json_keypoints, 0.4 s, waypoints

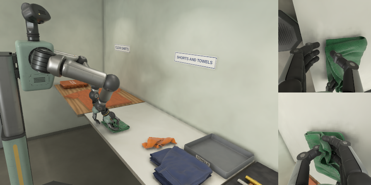R 541 -126 43, 55 -3 -83, -83 3 -55, 3, tips 0 -7 143, 23 2 144, 0 14 147, -23 6 144. L 478 39 38, 22 -2 -97, 97 -10 22, 28, tips 0 24 145, 23 -22 147, 0 -22 147, -23 -22 147. Base. Camera -41 -1260 722, 54 79 -30, 83 -55 5
{"right": {"points": [474.7, -122.0, 142.5, 550.6, -125.9, 48.9, 531.4, -125.3, 36.1], "thumb": [0.0, -6.8, 143.2], "index": [23.0, 2.3, 144.5], "middle": [0.0, 13.9, 147.0], "ring": [-23.0, 6.1, 144.5]}, "left": {"points": [451.6, 41.2, 155.4, 501.5, 36.6, 43.7, 454.9, 41.6, 33.0], "thumb": [0.0, 23.8, 145.2], "index": [23.0, -22.0, 146.9], "middle": [0.0, -22.0, 146.7], "ring": [-23.0, -22.0, 146.6]}, "base": [0.0, 0.0, 0.000]}

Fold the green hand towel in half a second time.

{"right": {"points": [474.8, -122.3, 142.4, 549.4, -126.1, 48.0, 532.7, -125.6, 36.9], "thumb": [0.0, 2.2, 138.8], "index": [23.0, 1.1, 144.0], "middle": [0.0, 3.9, 143.1], "ring": [-23.0, 4.3, 143.7]}, "left": {"points": [450.9, 40.6, 155.0, 509.5, 35.5, 44.8, 441.6, 42.7, 30.4], "thumb": [0.0, 34.1, 145.3], "index": [23.0, -33.3, 147.0], "middle": [0.0, -33.4, 146.8], "ring": [-23.0, -33.4, 146.6]}, "base": [-0.1, 0.0, 0.000]}
